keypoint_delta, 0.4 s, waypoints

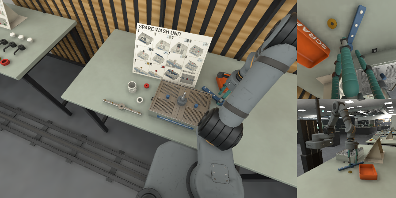R 430 716 406, 0 100 1, 16 1 -99, 66. Base. Camera 1579, 0 87 49, 100 0 0

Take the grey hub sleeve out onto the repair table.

R441432492489500497509499501 B500500500
